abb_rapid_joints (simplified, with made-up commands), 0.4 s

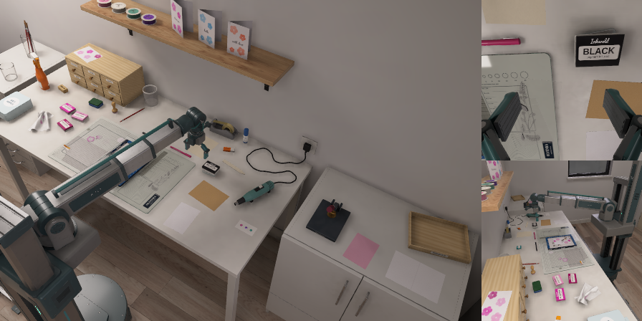R joints 15 97 127 129 0 -97 -15, 735 -186 877, 0 1 -100, 0 -100 -1, 96. Torso joints 528. Base. Camera -398 -1046 2303, 61 33 -72, 53 -85 6
MoveAbsJ [15.3,96.9,126.8,128.6,0.3,-97.1,-15.3], v10, fine, tool0;
g_MoveTo 96.0;
Set_torso [528.1];
Set_base [0.0,0.0,0.0];

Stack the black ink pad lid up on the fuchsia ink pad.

MoveAbsJ [19.0,95.1,145.4,147.1,0.0,-95.1,-19.0], v200, fine, tool0;
